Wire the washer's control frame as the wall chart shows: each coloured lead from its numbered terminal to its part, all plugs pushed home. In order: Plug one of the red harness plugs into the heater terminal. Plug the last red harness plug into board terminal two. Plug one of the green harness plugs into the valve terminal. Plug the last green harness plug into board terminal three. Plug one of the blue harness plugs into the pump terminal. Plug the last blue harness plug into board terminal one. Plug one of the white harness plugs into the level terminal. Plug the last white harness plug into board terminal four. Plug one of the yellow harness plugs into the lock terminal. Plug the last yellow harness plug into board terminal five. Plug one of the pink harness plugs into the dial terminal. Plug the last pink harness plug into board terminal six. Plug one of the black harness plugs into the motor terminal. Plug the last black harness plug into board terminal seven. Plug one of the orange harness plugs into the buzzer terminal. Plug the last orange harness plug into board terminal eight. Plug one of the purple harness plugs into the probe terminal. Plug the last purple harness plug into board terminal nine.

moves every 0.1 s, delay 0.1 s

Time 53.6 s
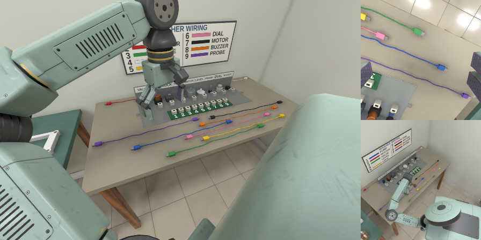C542 R485566336500600500430500429120e420539284 E456541

hold
R500497500
R500490500e500491500
R500482500e500482500
R500478500e500477500
R500480500e500478500
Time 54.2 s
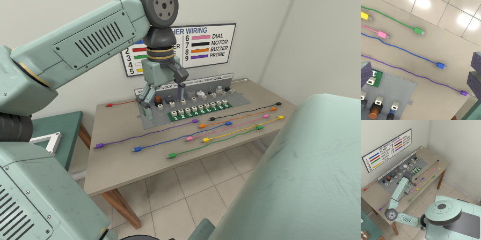C542 R485565336500600500430500429120e420540284 E456541

R500485500e499483500
R500493500
hold
hold
hold
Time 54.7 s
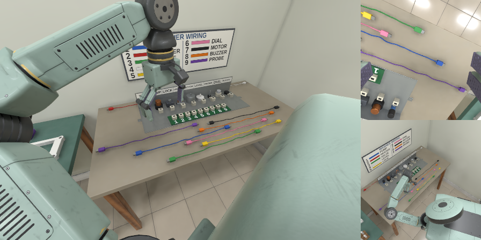C542 R485566336500600500430500429120e420539284 E456541

hold
B501500499
B506499492
B516498478
B529497461
B539495448
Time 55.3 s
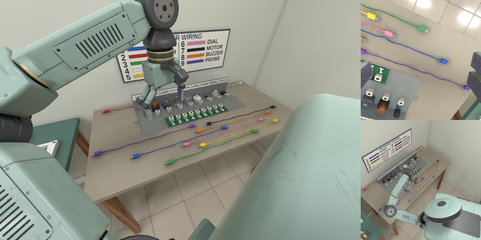C542 R485566337500600500430500429120e420540281 E456541

B546493438
B549492433
B549493433
B548493435
B542494443
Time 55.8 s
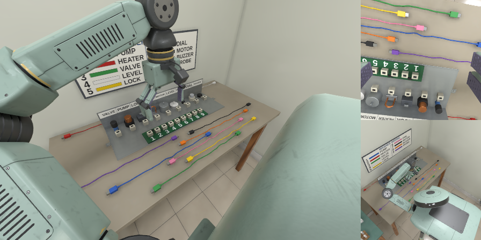C542 R485566336500600500430500429120e420539279 E456541

B533495454
B522497469
B510499486
hold
hold
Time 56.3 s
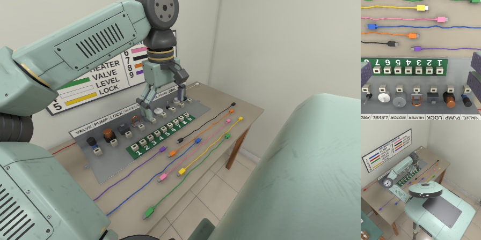C542 R485566336500600500430500429120e421539283 E456541

hold
hold
hold
hold
E501500
E514500
